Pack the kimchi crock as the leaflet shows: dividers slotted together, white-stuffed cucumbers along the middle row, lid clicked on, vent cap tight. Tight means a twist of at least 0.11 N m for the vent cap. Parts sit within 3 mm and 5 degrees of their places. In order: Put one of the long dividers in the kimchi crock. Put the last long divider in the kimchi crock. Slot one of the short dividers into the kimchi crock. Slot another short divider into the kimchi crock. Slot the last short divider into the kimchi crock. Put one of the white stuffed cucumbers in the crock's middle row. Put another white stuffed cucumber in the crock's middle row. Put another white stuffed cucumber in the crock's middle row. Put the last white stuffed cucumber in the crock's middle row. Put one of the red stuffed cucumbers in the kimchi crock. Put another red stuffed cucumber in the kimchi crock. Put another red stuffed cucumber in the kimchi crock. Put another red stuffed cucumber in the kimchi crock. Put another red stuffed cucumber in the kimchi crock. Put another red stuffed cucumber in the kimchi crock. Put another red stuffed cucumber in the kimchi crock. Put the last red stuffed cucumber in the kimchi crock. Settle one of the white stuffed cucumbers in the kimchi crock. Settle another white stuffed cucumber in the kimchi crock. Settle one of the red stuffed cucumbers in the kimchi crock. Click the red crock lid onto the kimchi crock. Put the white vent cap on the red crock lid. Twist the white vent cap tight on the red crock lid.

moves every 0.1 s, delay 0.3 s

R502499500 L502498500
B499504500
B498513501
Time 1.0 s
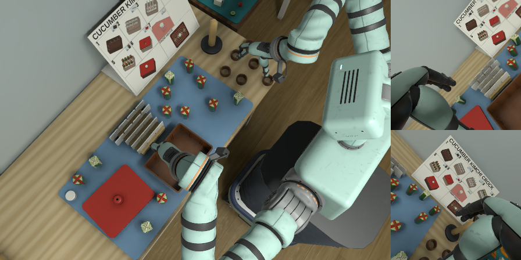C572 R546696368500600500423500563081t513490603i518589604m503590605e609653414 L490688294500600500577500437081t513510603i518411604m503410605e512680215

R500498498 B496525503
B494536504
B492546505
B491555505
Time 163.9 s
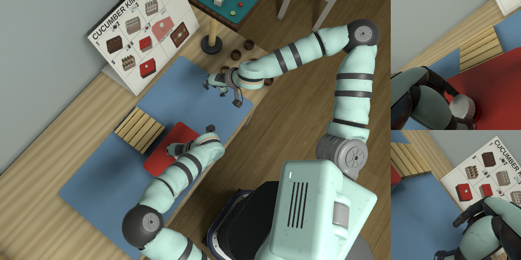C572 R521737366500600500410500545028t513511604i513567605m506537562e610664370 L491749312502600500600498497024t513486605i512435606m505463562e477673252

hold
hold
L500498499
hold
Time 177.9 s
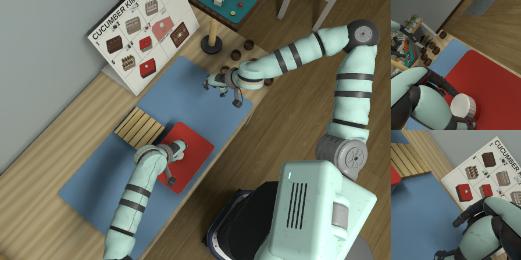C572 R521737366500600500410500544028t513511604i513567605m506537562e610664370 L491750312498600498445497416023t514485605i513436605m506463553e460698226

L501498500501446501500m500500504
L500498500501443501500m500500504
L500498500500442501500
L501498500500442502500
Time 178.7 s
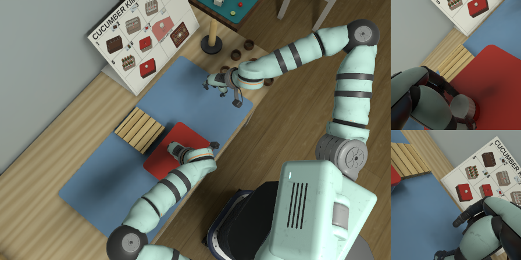C572 R521737366500600500410500544028t513511604i513567605m506537562e610664369 L491750312502600500589498454024t513486605i513436605m506463562e468680242

L499495499500475502500e545470521
Le516492507
hold
L498499499500500500500
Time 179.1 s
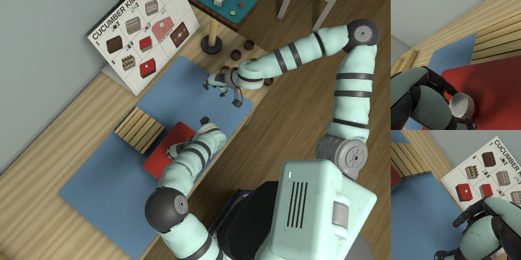C572 R521737366500600500410500544028t513511604i513567605m506537562e609664369 L491750312500600500598500522024t513486605i513436605m506463562e490663261

L499498499500502500500t500496500i500504500
L501498499500509500500t500495500i500505500
L501498499500519500500t500495500i500505500
L500498498500532500500t500498500i500505500
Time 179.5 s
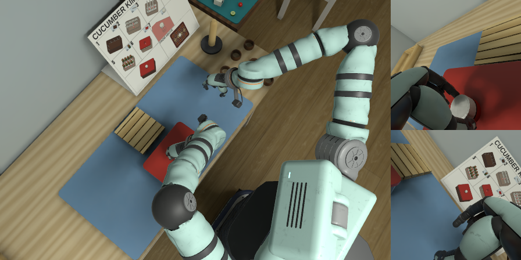C572 R520737366500600500410500544028t513511604i513567605m506537562e609664369 L491750312500600500597500524024t513486605i513436605m506463562e494661262

L499499498501543500500t500495499i501507499m500500499
L500499498501551500500t500486497i502514497m500500497
L500499498500556500500t500478493i503521493
L500499499500558499500m500500497
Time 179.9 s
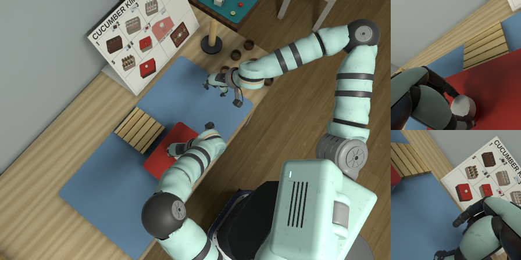C572 R521737366500600500410500544028t513511604i513567605m506537562e610664369 L491749313500600499599500487019t514483605i512439606m506463562e489660258

L500499499500558499500t500477493i503522493m500500497
L500499498501554500500e477517462
L500499498500550499500m500500497e490502476
L500499498500545499500
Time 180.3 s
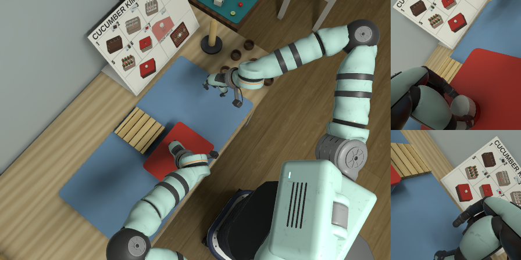C572 R521737366500600500410500544028t513511604i513567605m506537562e610664369 L491750313500600499557499418017t514481604i512441605m506463559e471668240

L499499499501540499500e493510490
L499499500501537499500m500500498e486536491
L499499500500542499500e483559493
L498499499499551499500
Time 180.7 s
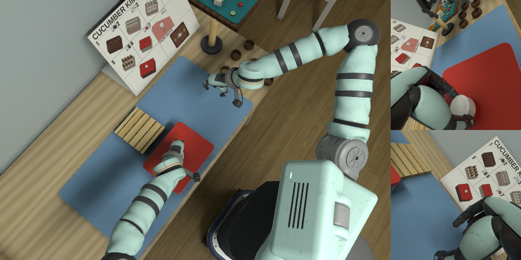C572 R521737366500600500410500545028t513511604i513567605m506537562e610664369 L491750312499600499487499401016t513481604i512441605m506463556e466671229

L499499499500557499500m500499498
L500499499500559498500
L501499499499559498500e517527545
L501499499499559499500e523523549
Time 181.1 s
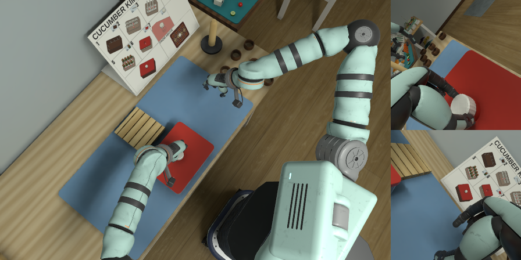C572 R521737366500600500410500544028t513511604i513567605m506537562e610664369 L491750312498600499427498432016t515480604i513440605m506463554e460690227

L501499499500544500500t497479494
L501499499500520500500
Lt492480494
Li504524492
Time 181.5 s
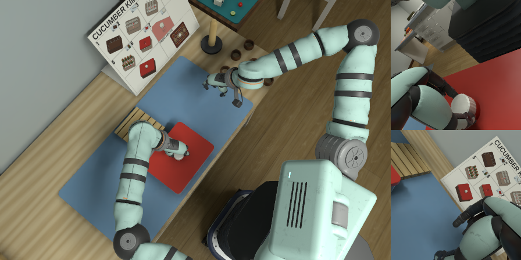C572 R521737366500600500410500544028t513511604i513567605m506537562e610664369 L491750313500600500401500510016t518480604i512440605m506462553e466702243

Lt494481494i504522493
L501499500500496501500t496491498i502511498
L501498500500489501500t501500500i500499500
L501498499500477500500t501501500
